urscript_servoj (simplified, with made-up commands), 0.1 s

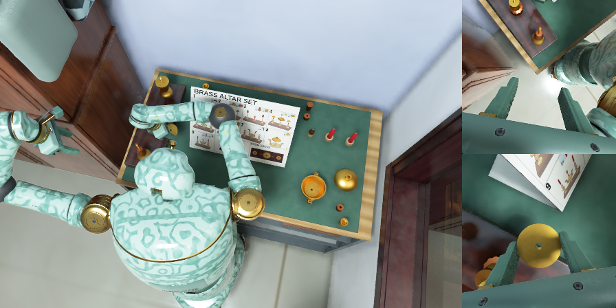R joints 115 -7 -96 83 -136 129 110, 493 47 127, 13 -31 -94, -93 -38 0, 57. L joints 145 73 -66 114 -112 158 -71, 342 312 410, 13 -29 -95, -92 -39 0, 58. Torso joints 164. Base. Camera -115 -197 1444, 35 0 -94, -6 -100 -2
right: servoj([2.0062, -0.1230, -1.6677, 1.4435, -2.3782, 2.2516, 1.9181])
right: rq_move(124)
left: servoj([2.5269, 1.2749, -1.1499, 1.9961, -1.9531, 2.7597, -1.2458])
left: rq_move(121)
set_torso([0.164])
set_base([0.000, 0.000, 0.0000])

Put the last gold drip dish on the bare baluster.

right: servoj([2.0778, -0.1548, -1.6447, 1.4659, -2.3413, 2.2432, 1.8059])
right: rq_move(147)
set_base([0.000, 0.000, -0.0003])
